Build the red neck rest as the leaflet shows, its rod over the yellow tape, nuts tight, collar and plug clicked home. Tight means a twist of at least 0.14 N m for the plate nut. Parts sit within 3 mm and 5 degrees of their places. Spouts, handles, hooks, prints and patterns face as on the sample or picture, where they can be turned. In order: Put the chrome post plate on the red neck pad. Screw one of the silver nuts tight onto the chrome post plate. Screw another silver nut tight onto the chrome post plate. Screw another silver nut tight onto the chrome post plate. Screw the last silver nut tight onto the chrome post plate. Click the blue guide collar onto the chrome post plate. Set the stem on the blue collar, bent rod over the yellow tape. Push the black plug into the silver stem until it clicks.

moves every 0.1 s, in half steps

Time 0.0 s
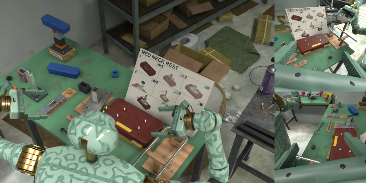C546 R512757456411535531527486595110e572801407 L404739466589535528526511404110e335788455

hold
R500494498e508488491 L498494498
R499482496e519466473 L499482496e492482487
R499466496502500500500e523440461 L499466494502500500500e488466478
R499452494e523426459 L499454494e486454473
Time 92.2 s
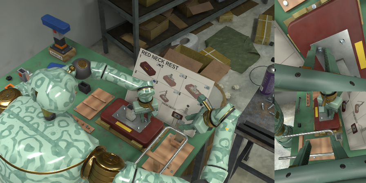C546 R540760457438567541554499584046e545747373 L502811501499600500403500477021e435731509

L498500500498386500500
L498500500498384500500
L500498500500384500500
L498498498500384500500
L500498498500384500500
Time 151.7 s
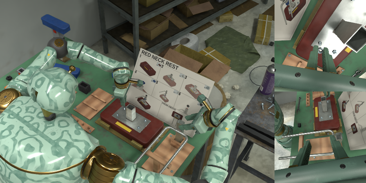C546 R540760457438567541554499584046e545747373 L476802521500600500472500404012e409718528

L506510501500448500500e507506497
L500504500500410498500e504500499
L500498500500390498500
L498498500500386500500
L498498500498384500500
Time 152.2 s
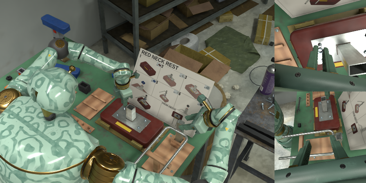C546 R540760457438567541554499584046e545747373 L476803521500600500553500415012e410719528

L498498500498384500500
L498500500498384500500
L498500500500384500500
L500498500500384500500
L500498498498386500500
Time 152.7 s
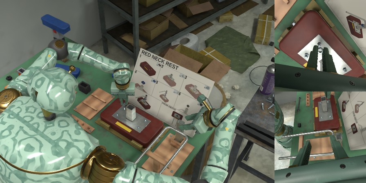C546 R540760457438567541554499584046e545747373 L476803521500600501600500493012e409720528

L498500500498386500500
L498500500498384500500
L500498498498384500500
L500498498498386500500
L498500500498398502500e500502500
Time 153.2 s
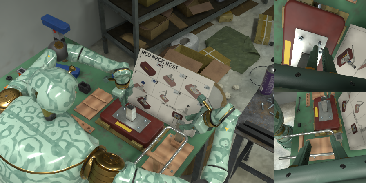C546 R540760457438567541554499584046e545747373 L476803521500600500549500587012e408723529

L498500500500416502500
L500498500500450500500
hold
hold
L498500500500500500500
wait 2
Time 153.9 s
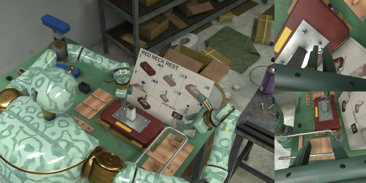C546 R540760457438567541554499584046e545747373 L476803521500600500520500598012e408723529

L498510498
L496522497
L496524497
L498518500
L498514500
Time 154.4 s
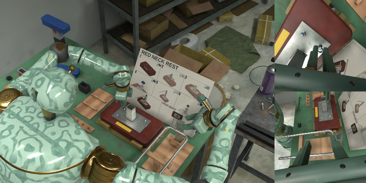C546 R540760457438567541554499584046e545747373 L476807521500600500520500598012e409726529

L498514500
L500516500
L500516500
hold
L500508500
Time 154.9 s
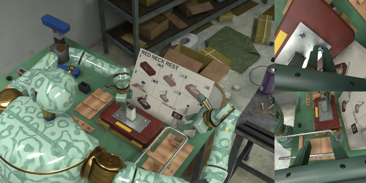C546 R540760457438567541554499584046e545747373 L476810521500600500520500598012e409727529

hold
hold
L500508500500546500500
L500508500502592498500
L500508500502614498500
L500506500502616500500
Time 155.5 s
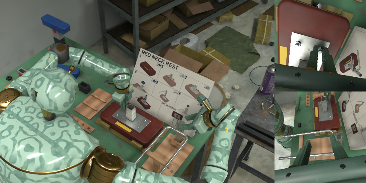C546 R540760457438567541554499584046e545747373 L476810521500600500566500575012e409726529

L500506498502618500500
L500506498502618500500
L498506498502616500500
L498506498502616500500
L498506498502618500500
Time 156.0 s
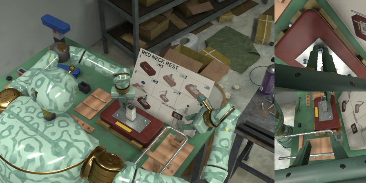C546 R540760457438567541554499584046e545747373 L476810521500600500598500481012e410724528

L498506498500618500500
L498506498500616500500
L498506498502616500500
L498506498502618500500
L498506498502618500500
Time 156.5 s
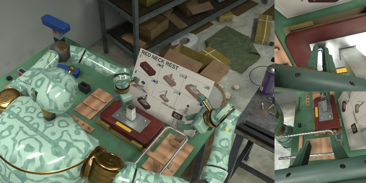C546 R540760457438567541554499584046e545747373 L476810521500600500533500406012e411723528

L498506498502616500500
L498506500502616500500
L498506500502618500500
L498506500502618500500
L498506500502616500500
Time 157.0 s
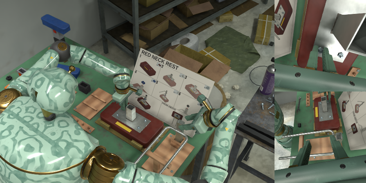C546 R540760457438567541554499584046e545747373 L476810521501600500435500424012e411722527

L498506500502616500500
L498506500502618500500
L498506500502618500500
L498506500502616500500
L498506500502616500500
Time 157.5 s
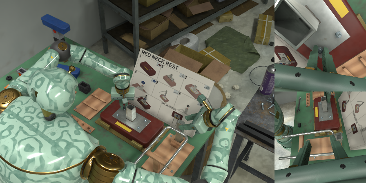C546 R540760457438567541554499584046e545747373 L476810521500600500402500518012e412721527

L498506500502618500500
L500506500502614500500
L500506500502594500500
L500504500502570500510
L500504500502538500509
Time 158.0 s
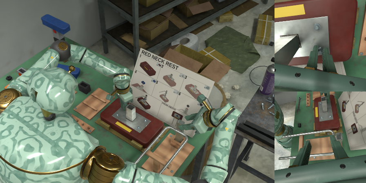C546 R540760457438567541554499584046e545747373 L476810521500600500447500585012e412721527

L500504500500514500500
hold
L498500500
L498504500
L498508500
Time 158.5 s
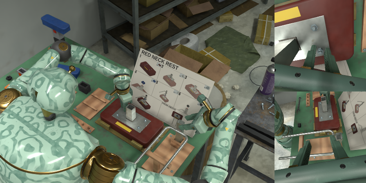C546 R540760457438567541554499584046e545747373 L476812521500600500457500590021e412721527

L500506500
L500506500
hold
hold
L500500500
L498494500500494500500e500490498
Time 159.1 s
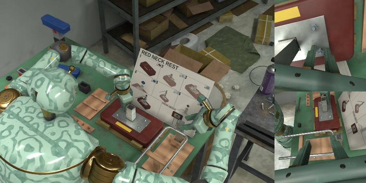C546 R540760457438567541554499584046e545747373 L476812521500600500457500590021e413722527

L500492500500454500500e500490498
L500494498500412498500e500496500
L500498498498390498500
L500498500498384500500
L498500500498384500500
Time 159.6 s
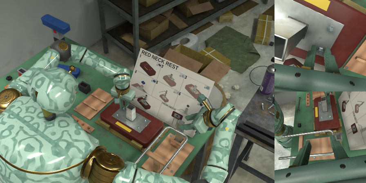C546 R540760457438567541554499584046e545747373 L476811521500600500408500538021e412721527

L498500498500384500500
L498500500500384500500
L500500500498384500500
L500500500498384500500
L500498500500384500500
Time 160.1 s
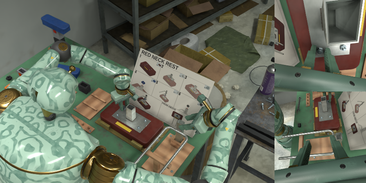C546 R540760457438567541554499584046e545747373 L476811521500600500421500439021e412722527

L498498500500386500500
L498498500500386500500e498498500
L498500500498384498500
L500500500500384498500
L498500498498384500500
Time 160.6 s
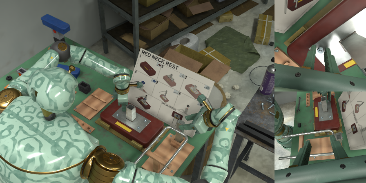C546 R540760457438567541554499584046e545747373 L476811521500600500512500401021e411723528

L500498498498384500500
L500498500498384500500
L500500500500386500500
L498500500500384500500
L498500500498384500500e502502500
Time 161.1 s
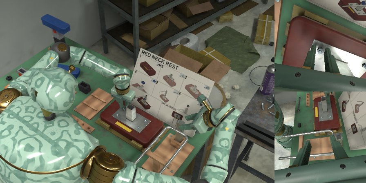C546 R540760457438567541554499584046e545747373 L476811521500600500592500461021e411724528

L500498500498384500500
L500498500500386500500
L498500498500386500500
L498500498498388500500
L500498500498404500500
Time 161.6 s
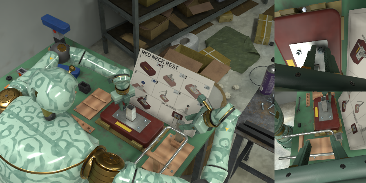C546 R540760457438567541554499584046e545747373 L476811521500600500581500559021e410726529

L500498502498428500500
L498500500500460500500
hold
L500498498500498500500
L500498500500500500479
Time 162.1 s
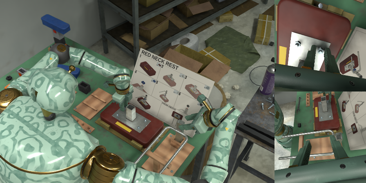C546 R540760457438567541554499584046e545747373 L476811521500600500556500583021e410726529

hold
L498500500
hold
L498500500500508500500
L498500500500546500500
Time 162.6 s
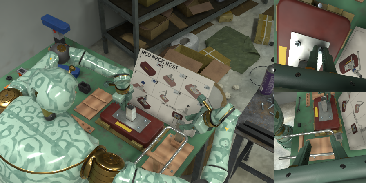C546 R540760457438567541554499584046e545747373 L476811521500600500558500581012e410726529

L498500500502588500500
L498500500502612500500
L498500500502616500500
L498500500502616500500
L498500500502614500500
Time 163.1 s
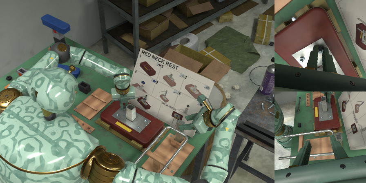C546 R540760457438567541554499584046e545747373 L476811521500600500600500502012e410725528

L498500500502616500500
L498500500502616500500
L498500500502616498500
L498500500502616498500
L498500500502616500500
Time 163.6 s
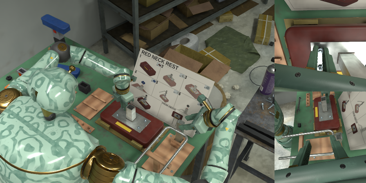C546 R540760457438567541554499584046e545747373 L476811521500600500552500415012e411723528

L498500500502616500500
L498500500502616500500
L498500500502614500500
L498500500502614500500
L498500500502616500500
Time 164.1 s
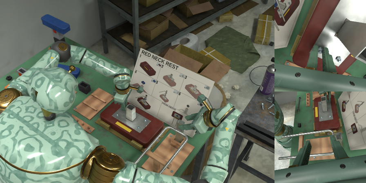C546 R540760457438567541554499584046e545747373 L476811521500600500453500412012e412722527

L498498500502616500500
L498498500502616498500
L498498500502616498500
L498498500502616500500
L500498500502616500500
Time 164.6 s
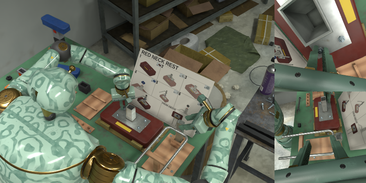C546 R540760457438567541554499584046e545747373 L476811521500600500401500486012e412722527

L500498500502614500500
L500498500502614500500
L500498500502612498500
L500498500502596498500
L500498500502572500500
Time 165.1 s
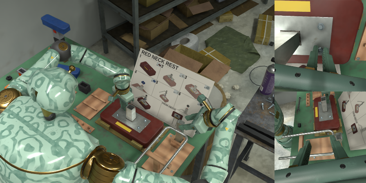C546 R540760457438567541554499584046e545747373 L476811521500600500441500581012e412721527

L500498500502540500500
hold
hold
hold
L500498500500500500510
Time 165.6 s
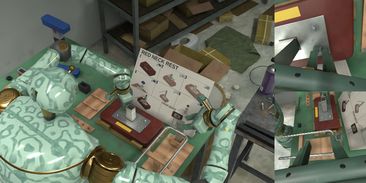C546 R540760457438567541554499584046e545747373 L476811521500600500457500590012e412721527

L500498500500500500509
hold
L498500498
L498500498500476500500
L498500500500432500500e502496498
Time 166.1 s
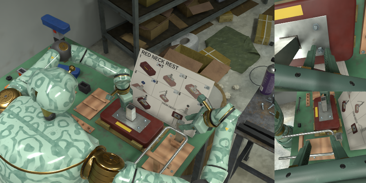C546 R540760457438567541554499584046e545747373 L476811521500600500446500584021e412721527

L498498500500398500500
L498498498500386500500
L500498498498384498500
L500500500498384498500
L498500502498384500500
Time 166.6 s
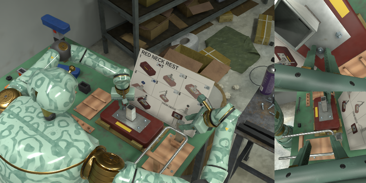C546 R540760457438567541554499584046e545747373 L476811521500600500400500498021e412721527

L498500500498384500500
L500498500500384500500
L500498500500384500500
L500498500498384500500
L498500500498384500500
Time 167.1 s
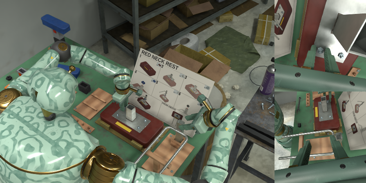C546 R540760457438567541554499584046e545747373 L476811521500600500452500412021e412722527

L498500500500386500500e500500500
L500500498500386500500
L500498498500384500500
L498500500498384500500
L498500500498384498500
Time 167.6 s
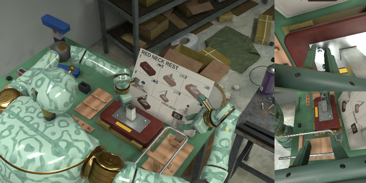C546 R540760457438567541554499584046e545747373 L476811521500600500551500414021e411723528

L500498500500384500500
L500498500500384500500
L500498498498384500500e500500500
L498500500498386500500
L498498500500386500500
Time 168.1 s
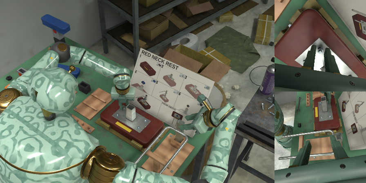C546 R540760457438567541554499584046e545747373 L476811521500600500600500501021e411724528

L498500500500384500500
L500500500498384500500
L500500500498396500500
L500498500500416500500
L498498498500444500500
